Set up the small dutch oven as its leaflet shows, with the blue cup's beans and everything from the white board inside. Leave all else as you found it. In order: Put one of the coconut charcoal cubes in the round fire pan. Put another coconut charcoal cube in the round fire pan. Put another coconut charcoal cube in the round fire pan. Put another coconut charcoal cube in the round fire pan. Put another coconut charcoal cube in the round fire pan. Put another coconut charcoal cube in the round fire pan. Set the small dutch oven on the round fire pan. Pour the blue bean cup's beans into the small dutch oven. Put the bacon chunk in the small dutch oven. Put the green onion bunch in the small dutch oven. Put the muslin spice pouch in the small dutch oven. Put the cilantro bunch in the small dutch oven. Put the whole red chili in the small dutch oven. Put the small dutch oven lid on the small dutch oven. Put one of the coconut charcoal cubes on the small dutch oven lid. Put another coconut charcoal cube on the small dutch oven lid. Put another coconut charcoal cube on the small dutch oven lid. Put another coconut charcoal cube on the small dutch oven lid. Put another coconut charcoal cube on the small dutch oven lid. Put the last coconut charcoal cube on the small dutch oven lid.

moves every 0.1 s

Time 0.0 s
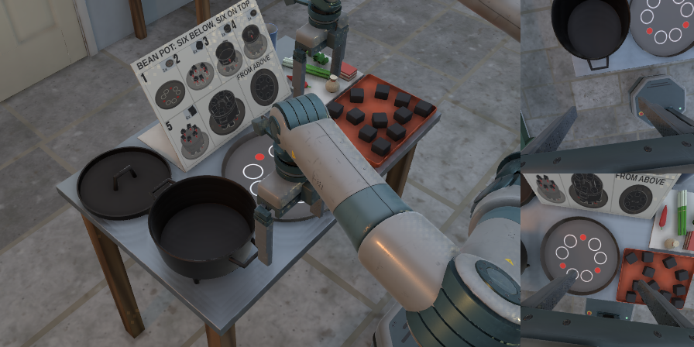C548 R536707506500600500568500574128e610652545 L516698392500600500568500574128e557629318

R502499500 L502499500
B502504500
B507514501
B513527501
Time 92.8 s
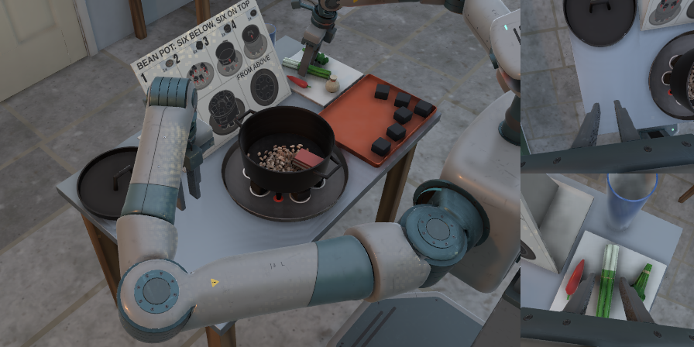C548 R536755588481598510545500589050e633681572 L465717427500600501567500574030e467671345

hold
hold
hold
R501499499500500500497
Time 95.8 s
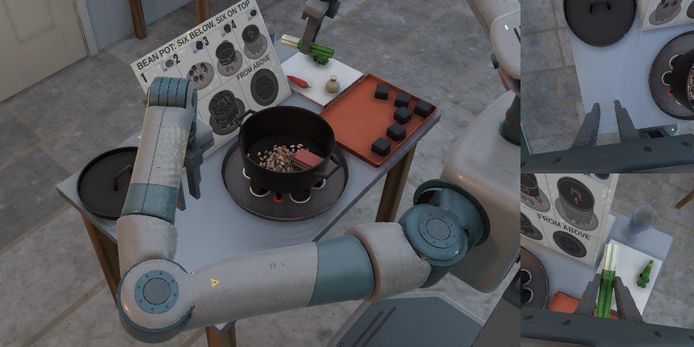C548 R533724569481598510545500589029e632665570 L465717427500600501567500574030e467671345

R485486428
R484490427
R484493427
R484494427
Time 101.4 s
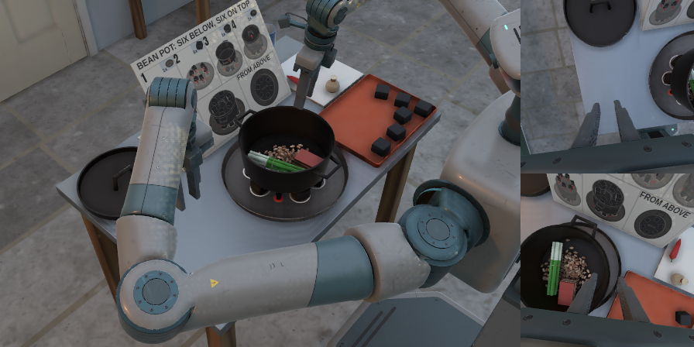C548 R529721513488599506545501589042e604654559 L465717427500600501567500574030e467671345

R534507566499500496500
R534508566498500496500e550515521
R533509566498500496500
R533511566498500496500
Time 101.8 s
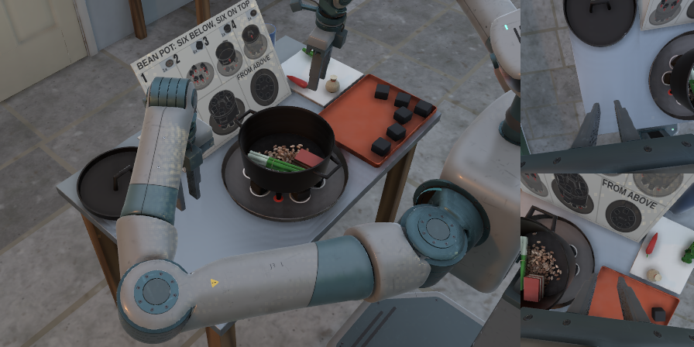C548 R539724534492600503545501589042e620659566 L465717427500600501567500574030e467671345

R533512565498500496500
R533515565499501496500
R533518563499501495500e534515508
R531524559499500495500e527515506
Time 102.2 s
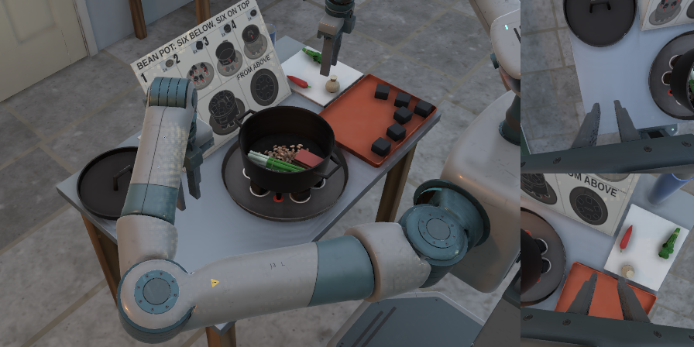C548 R549729554497600501545501589042e634665570 L465717427500600501567500574030e467671345

R527528551499500496500
R519530537
R512528522
R506519510
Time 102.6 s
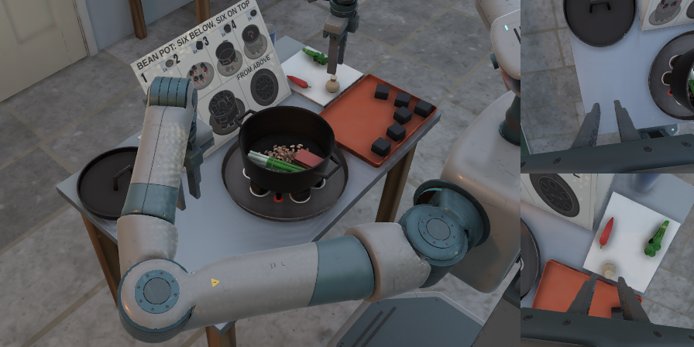C548 R555738566499600500545500589042e640670572 L465717428500600501567500574030e467671345

hold
R502503501500500500500
hold
hold
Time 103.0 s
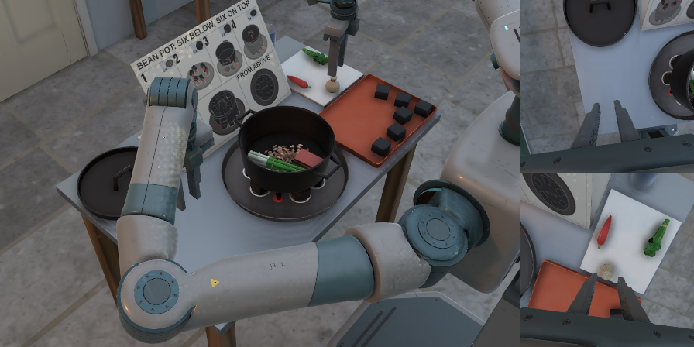C548 R555740566500600500545500589042e641671572 L465717427500600501567500574030e467671345

hold
hold
hold
R500499499
hold
hold
R500499499
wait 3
R501499499500500500520
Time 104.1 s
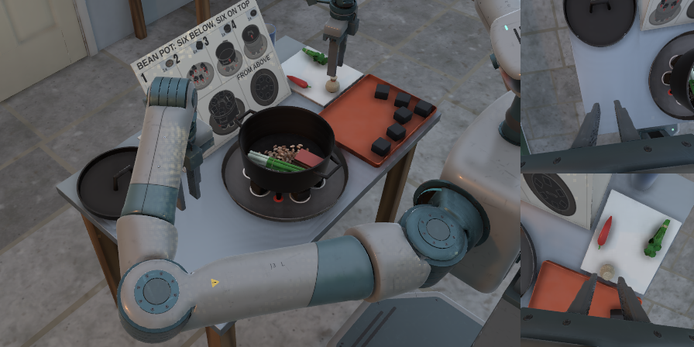C548 R555740566500600500545500589042e640671572 L465717427500600501567500574030e467671345

hold
hold
hold
R501501500
R501510500
